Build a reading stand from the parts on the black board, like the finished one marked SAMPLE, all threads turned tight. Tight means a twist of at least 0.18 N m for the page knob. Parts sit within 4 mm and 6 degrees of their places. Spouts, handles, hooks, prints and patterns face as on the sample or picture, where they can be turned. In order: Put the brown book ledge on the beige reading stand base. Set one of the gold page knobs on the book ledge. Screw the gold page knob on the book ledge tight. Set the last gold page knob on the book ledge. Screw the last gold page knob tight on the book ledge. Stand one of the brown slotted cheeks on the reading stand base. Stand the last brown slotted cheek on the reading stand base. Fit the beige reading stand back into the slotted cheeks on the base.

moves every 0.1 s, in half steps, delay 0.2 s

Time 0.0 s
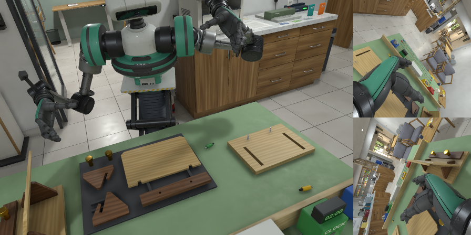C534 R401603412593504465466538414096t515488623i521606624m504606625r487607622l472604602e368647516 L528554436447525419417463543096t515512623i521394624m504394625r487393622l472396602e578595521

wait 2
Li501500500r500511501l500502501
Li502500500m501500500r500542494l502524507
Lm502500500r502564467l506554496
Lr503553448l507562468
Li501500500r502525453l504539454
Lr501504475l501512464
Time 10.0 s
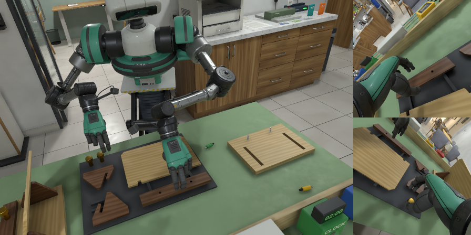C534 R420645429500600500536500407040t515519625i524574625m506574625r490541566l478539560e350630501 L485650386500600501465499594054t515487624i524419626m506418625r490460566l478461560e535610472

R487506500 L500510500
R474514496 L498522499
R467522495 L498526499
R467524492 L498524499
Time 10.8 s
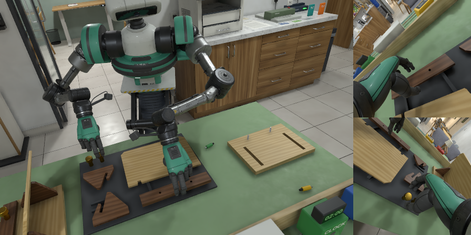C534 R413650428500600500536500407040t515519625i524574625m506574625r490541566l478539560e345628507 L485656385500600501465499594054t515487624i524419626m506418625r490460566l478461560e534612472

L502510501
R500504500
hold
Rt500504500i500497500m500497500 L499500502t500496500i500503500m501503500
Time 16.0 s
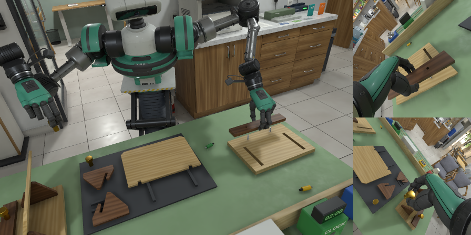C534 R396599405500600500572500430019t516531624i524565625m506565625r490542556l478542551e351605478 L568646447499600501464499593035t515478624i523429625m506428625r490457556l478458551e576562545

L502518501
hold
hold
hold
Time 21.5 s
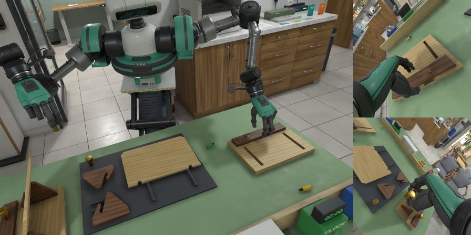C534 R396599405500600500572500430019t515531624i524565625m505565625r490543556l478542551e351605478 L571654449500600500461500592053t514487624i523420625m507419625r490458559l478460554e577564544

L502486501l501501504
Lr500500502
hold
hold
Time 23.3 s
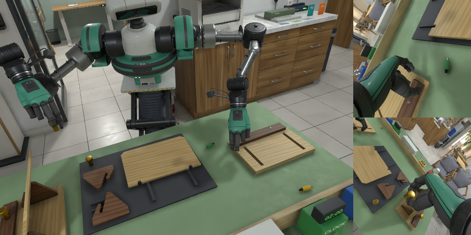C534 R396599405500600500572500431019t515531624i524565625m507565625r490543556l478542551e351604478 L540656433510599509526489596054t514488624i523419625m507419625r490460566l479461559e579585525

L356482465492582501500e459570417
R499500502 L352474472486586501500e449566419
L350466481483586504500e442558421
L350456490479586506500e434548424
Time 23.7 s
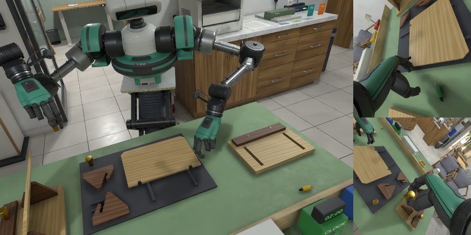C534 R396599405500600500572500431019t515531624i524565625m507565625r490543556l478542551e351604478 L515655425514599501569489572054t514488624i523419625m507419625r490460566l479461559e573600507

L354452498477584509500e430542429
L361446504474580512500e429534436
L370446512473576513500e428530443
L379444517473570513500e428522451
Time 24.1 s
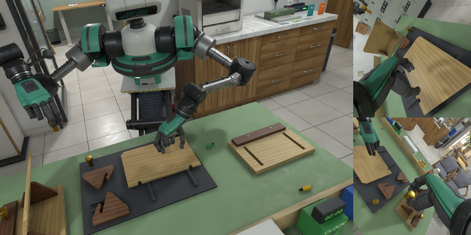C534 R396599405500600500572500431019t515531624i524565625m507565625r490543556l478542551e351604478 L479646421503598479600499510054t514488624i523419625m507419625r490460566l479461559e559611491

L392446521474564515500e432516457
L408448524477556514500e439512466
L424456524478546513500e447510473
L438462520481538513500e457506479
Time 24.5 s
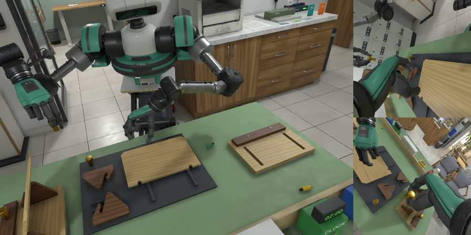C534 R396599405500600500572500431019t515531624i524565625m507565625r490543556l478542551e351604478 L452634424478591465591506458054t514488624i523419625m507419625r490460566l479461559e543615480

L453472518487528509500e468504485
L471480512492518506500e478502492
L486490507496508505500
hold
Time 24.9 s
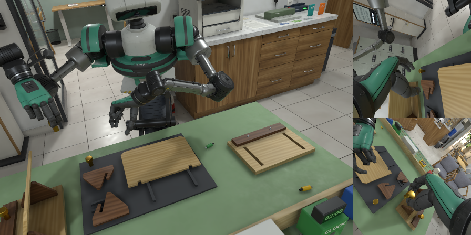C534 R396599405500600500572500431019t515531624i524565625m507565625r490543556l478542551e351605478 L439626428461584462575506435054t514488624i523419625m507419625r490460566l479461559e534617475

hold
L500498500500500500500
hold
R500500500500496500500 L502506501t501504500i500494500m500495500
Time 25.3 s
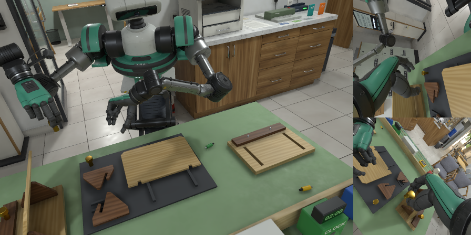C534 R396599405500600500572500431019t515531624i524565625m507565625r490543556l478542551e351605478 L436624429456582462572506430054t514488624i523419625m507419625r490460566l479461559e532617474

R499504502500486500500 L502524501t501508500i500491500m500492500
R499508502500476500500 L502546501
R497512500500468500500 L500564500
R497514500500464500500 L500568500
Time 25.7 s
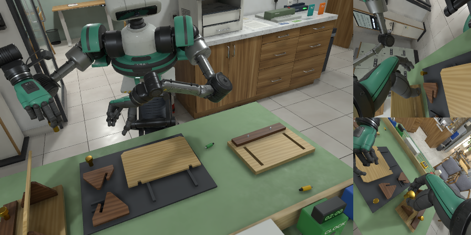C534 R396600405500600500575500434019t515531624i524565625m507565625r490543556l478542551e351605478 L436626429456582462572506430062t515491624i523415625m507415625r490460566l479461559e532618475

R497514500500464500500t503518494 L500554503500502500500
R499514502500464500500 L500534503
R499514502500464500500
R497514500500466500500 L500502500
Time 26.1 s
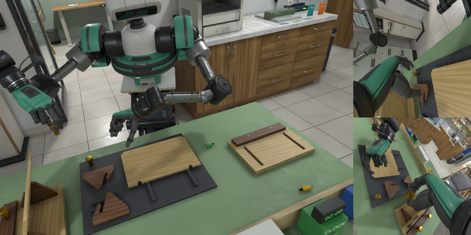C534 R395603405500600500589500454019t516531624i524565625m507565625r490543556l478542551e353604477 L436639429456582462571506430070t515496624i523411625m507411625r490460566l479461559e533623479

R497512500500466500500e502484491
R499514502500464500500e498478493
R497514500500464500500e498476493
R497514500500464500500t500519494i499492498m499490496e502474491
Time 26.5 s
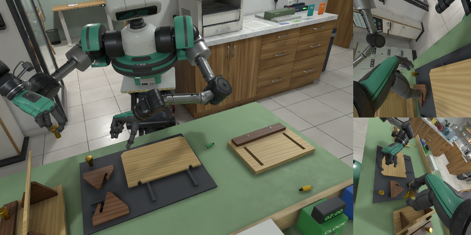C534 R395606405500600500598500482019t517531624i524565625m507564625r490543556l478542551e355603474 L436641429456582463571506430070t515496624i523411625m507411625r490460566l479461559e533624479

R497514500500466500500e504476490
R497512500498466499500e506476490
R497514500500464500500e510476488
R499512502500464500500e512474486
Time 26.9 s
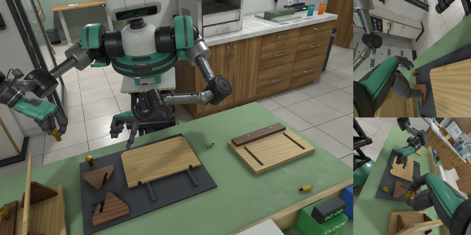C534 R394610405500600500600500509019t516531624i524565625m506565625r490543556l478542551e355597473 L436641429456582463571506430070t515496624i523411625m507411625r490460566l479461559e533624479

R499514502500464500500e515476486
R497510500500468500500e513476488
R497510500500474500500e512478489
R499508502500482500500e508484491
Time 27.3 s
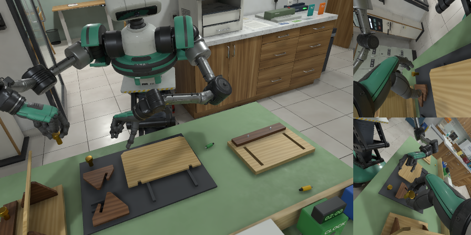C534 R394613405500600499594500535019t516531624i524565625m506565625r490543556l478542551e357592470 L436641429456582463571506430070t515496624i523411625m507411625r490460566l479461559e533624479

R500500500500490500500
hold
hold
hold
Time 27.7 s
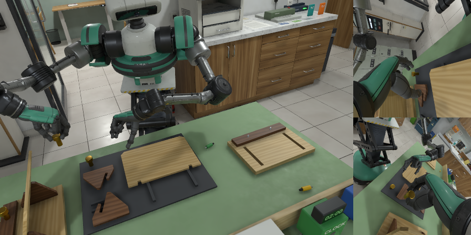C534 R393614405500600500589500545019t516531624i524565625m506565625r490543556l478542551e359589468 L436641429456582463571506430070t515496624i523411625m507411625r490460566l479461559e533624479

R500500503 B499501500
B497504499
B494508497
B490513495
B486518494
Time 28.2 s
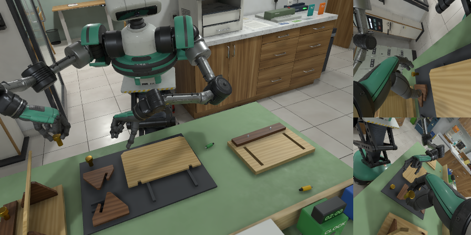C534 R394615405500600500589500545019t516531624i524565625m506565625r490543556l478542551e360589469 L436641430456582463571506430070t515496624i523411625m507411625r490460566l479461559e533624480

B483523492
B480527491
B477530490
B474534489
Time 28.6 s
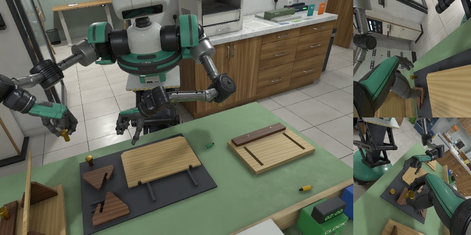C534 R398614412500600500590500543019t516531624i524565625m506565625r490543556l478542551e365589476 L441641436455582463570506428070t515496624i523411625m507411625r490460566l479461559e539624484

B472538487
R502496501 B469541485
B467543485
B466545485
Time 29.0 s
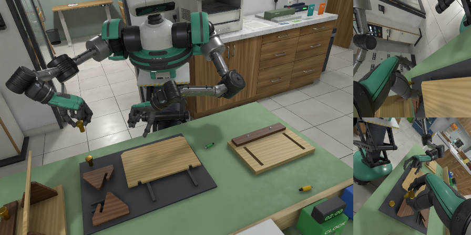C534 R408614425500600500591500540019t516531624i524565625m506565625r490543556l478542551e377589490 L451641447454582465567506426070t515496624i523411625m507411625r490460566l479461559e551624492

Rt499519494m500491497 B465548484
B463549483
B462550483
B462551483
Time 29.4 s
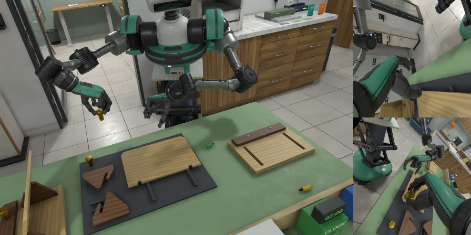C534 R421614441500600500593500536019t516531624i524565625m506565625r490543556l478542551e394589508 L466641462453582467564506423070t515496624i523411625m507411625r490460566l479461559e568624502

B462551482
Rt502518494m499489496 B462550482
B463549483
B464548484
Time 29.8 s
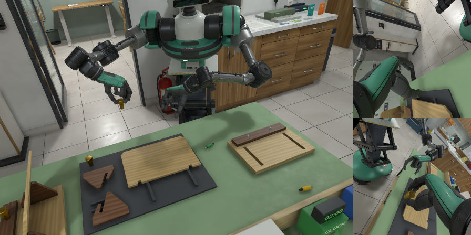C534 R438614460500600500595500531019t514531624i524564625m507565625r490543556l478542551e413589527 L483641477451582470560506420070t515496624i523411625m507411625r490460566l479461559e587624512

B466546485
B467544485
B469542486
B471539487
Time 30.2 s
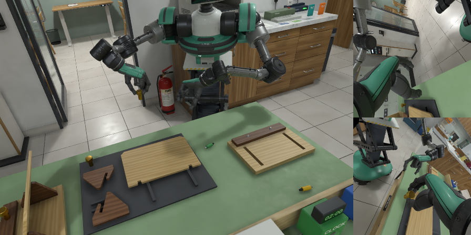C534 R452614474500600500596500527019t515531624i524564625m506565625r490543556l478542551e433589545 L498641490450582472556506417070t515496624i523411625m507411625r490460566l479461559e605624521

B473535488
B476531489
B479527490
B483523492
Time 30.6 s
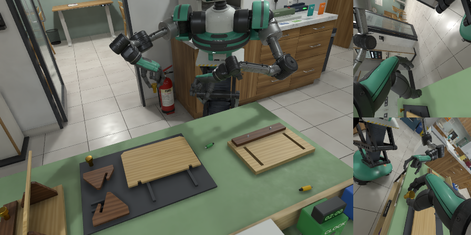C534 R466614487500600499597500523019t515531624i524564625m506565625r490543556l478542551e449589558 L513641501448582474553506415070t515496624i523411625m507411625r490460566l479461559e621624528

B486519494
B489515495
B492510496
B496505498
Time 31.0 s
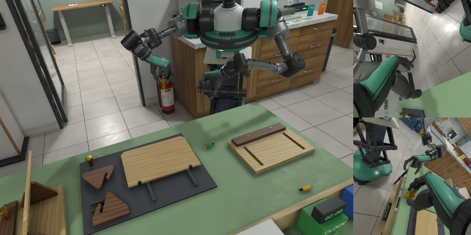C534 R476614496500600499598500521019t515531624i524564625m506565625r490543556l478542551e460589566 L523641508448582475550506414070t515496624i523411625m507411625r490460566l479461559e630624531

Rt503518494i498492498 B499504499
B499508498
B497517495
B495527492
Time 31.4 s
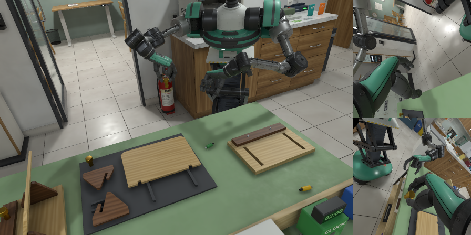C534 R479614498500600499598500520019t515531624i524565625m506565625r490543556l478542551e463589568 L526641510448582476550506413070t515496624i523411625m507411625r490460566l479461559e633624532

B494536490
B494543488
B493549486
B492554484
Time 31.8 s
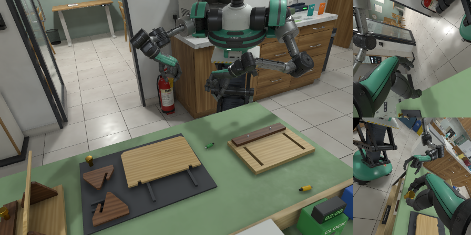C534 R486614499500600499598500517019t516531624i523565625m506564625r490543556l478542551e472589569 L534641510447582477548506412070t515496624i523411625m507411625r490460566l479461559e642624530

B491558484
Rt500518494m500491496 B491561483
B491562482
B491562482
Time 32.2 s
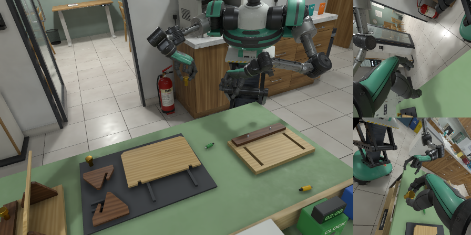C534 R504614500500600500599500513019t516531624i523565625m506564625r490543556l478542551e493589571 L552641509446582479544506410070t515496624i523411625m507411625r490460566l479461559e660624524

B491560483
B492557484
B493553485
B493548486
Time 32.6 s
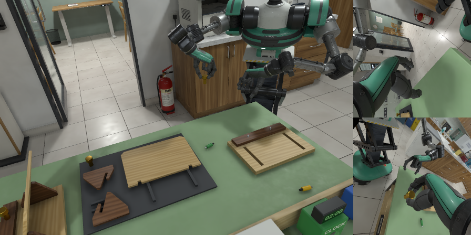C534 R522614501500600500600500509019t516531624i523565625m506565625r490543556l478542551e517589572 L570641508445582482540506408070t515496624i523411625m507411625r490460566l479461559e682624517

B493541488
B495534490
B496526493
B497517495
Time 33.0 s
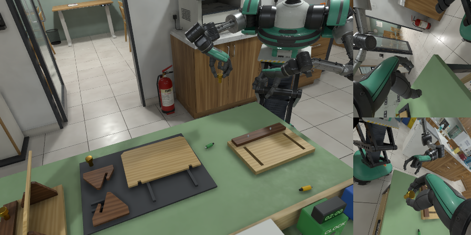C534 R541614500500600500600500504019t515531624i523565625m506565625r490543556l478542551e535589572 L589641505444582484535506407070t515496624i523411625m507411625r490460566l479461559e698624510

hold
hold
hold
hold
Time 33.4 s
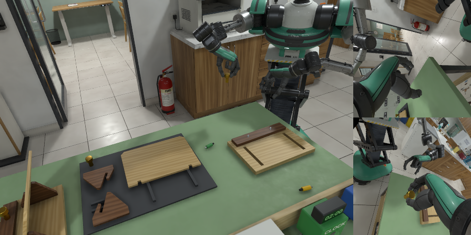C534 R547614500500600500600500502019t515531624i523565625m506565625r490543556l478542551e543589572 L595641504444582485534506406070t515496624i523411625m507411625r490460566l479461559e704624507

hold
hold
hold
hold
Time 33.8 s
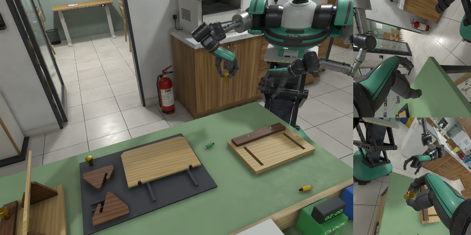C534 R546614500500600500600500502019t515531624i523565625m506565625r490543556l478542551e542589572 L595641504444582485534506406070t515496624i523411625m507411625r490460566l479461559e704624507

hold
B502502499
B507507498
B513514496
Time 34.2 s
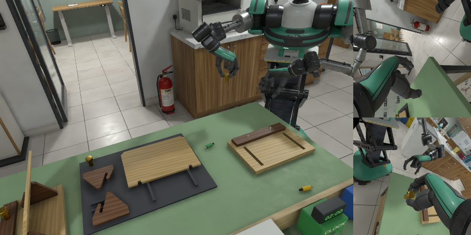C534 R546614500500600500600500502019t515531624i523565625m506565625r490543556l478542551e542589572 L595641504444582485534506406070t515496624i523411625m507411625r490460566l479461559e704624507

B518521493
B523526491
B528531490
B531535489
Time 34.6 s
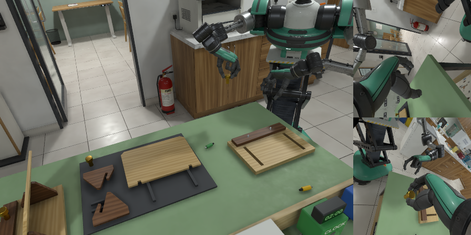C534 R547614497500600499600500501019t515531624i523565625m506565625r490543556l478542551e545589567 L596641500444582485533506406070t515496624i523411625m507411625r490460566l479461559e706624500

B534538487
B536539486
B538541486
B538542487
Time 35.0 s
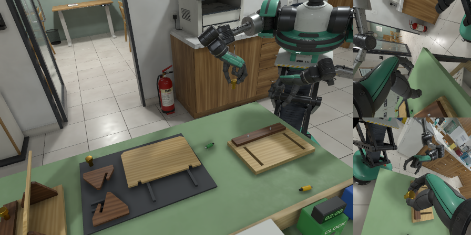C534 R552614481500600499600500498019t515531624i523565625m506565625r490543556l478542551e551589553 L600641483444582488529506405070t515496624i523411625m507411625r490460566l479461559e710624481

B537541487
B535539487
B533536488
B530532489
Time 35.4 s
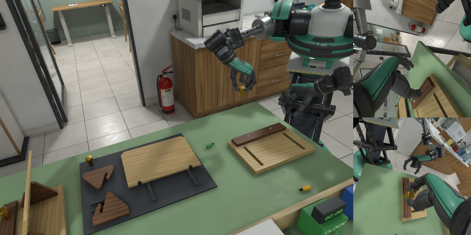C534 R556614463500600500600500494019t515531624i523565625m506565625r490543556l478542551e558589535 L605641463443582490526506404070t515496624i523411625m507411625r490460566l479461559e714624457

B526528490
B521523492
B515518494
B510511497
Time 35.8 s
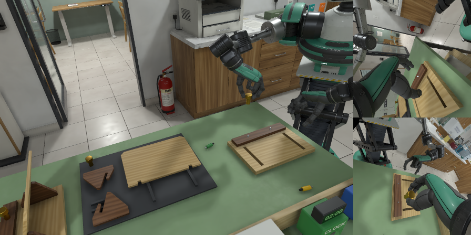C534 R558614450500600500600500491019t515531624i523565625m506565625r490543556l478542551e564589521 L607641449443582492523506403070t515496624i523411625m507411625r490460566l479461559e716624438

B504505499
hold
hold
hold
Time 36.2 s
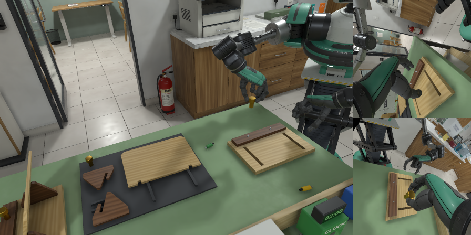C534 R560614443500600500599500489019t515531624i523565625m506565625r490543556l478542551e565589516 L609641441443582493521506402070t515496624i523411625m507411625r490460566l479461559e717624430

hold
hold
hold
hold
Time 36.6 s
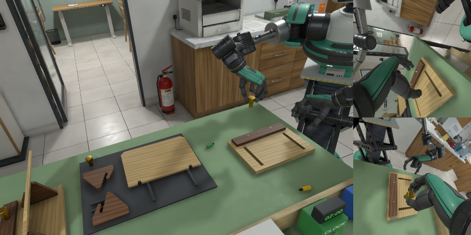C534 R560614444500600500599500489019t515531624i523565625m506565625r490543556l478542551e565589516 L608641442443582493521506402070t515496624i523411625m507411625r490460566l479461559e717624431

R500514500 L490504496500492500500
R500536500498500499500e495506512 L478510489500482500500
R498562499498502496500e494516516 L469516484500476500500
R498578499 L465518483499472502500
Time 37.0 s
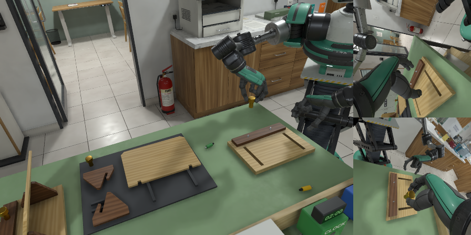C534 R560614444500600499599500489019t515531624i523565625m506565625r490543556l478542551e565589516 L608641442443582492522506403070t515496624i523411625m507411625r490460566l479461559e717624431

R498584499498502496500 L462522483499468502500
R500576497 L463522481499470502500
R501560498 L475526486500478500500
R500548500 L485530493500486500500
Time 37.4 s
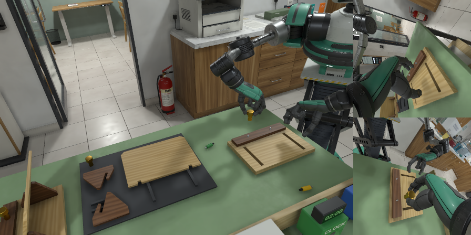C534 R560631444503600499599497488019t515531624i523565625m506565625r490543556l478542551e565595518 L600645437446582480542506410070t515496624i523411625m507411625r490460566l479461559e714625432

R500536500 L494530498
R502530501 L497526500
R500516500 L500514500
hold
